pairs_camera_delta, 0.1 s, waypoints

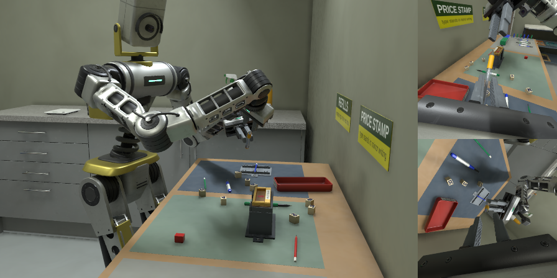R 128 -48 1180, 1 45 89, -73 -61 32, 24. L 129 -3 1296, 20 47 -86, -97 22 -10, 13. Base. Camera 1262, 0 -98 -20

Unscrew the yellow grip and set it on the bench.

R: position x=-1 y=+0 z=+0 rotation rx=+0.2 ry=-0.2 rz=-0.4 | L: position x=-3 y=-1 z=-6 rotation rx=-1.3 ry=+0.2 rz=-0.5 grip=-13 | base forward=+0 left=+0 turn_left=+0.0
